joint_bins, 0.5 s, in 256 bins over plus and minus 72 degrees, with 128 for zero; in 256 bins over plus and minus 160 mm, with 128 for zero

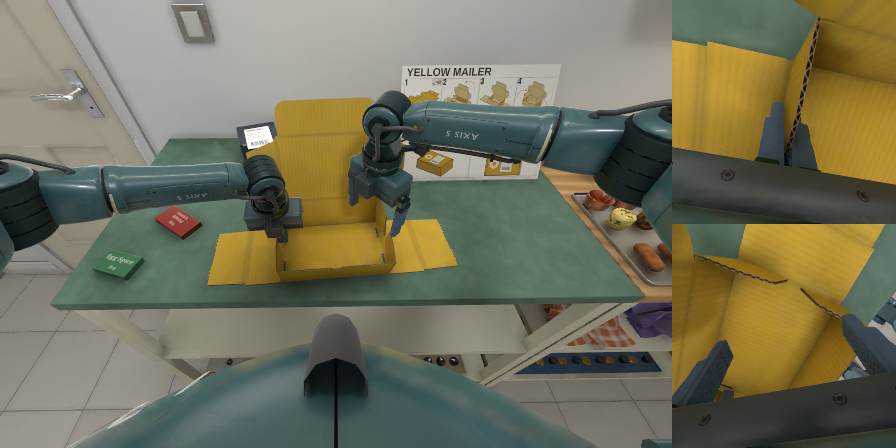R joints 88 22 -96 84 -91 83 -70, 504 -78 114, 1 0 -100, -75 -66 0, 105. L joints 78 30 -100 90 -112 70 -110, 515 124 28, 21 1 -98, 7 -100 0, 3. Torso joints 457. Base. Head 0 48. Camera 107 0 524, 67 0 -74, 0 -100 0

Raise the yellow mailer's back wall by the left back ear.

130 135 125 130 130 127 178 254 128 128 128 128 128 128 128 10 127 128 128 128 128 128
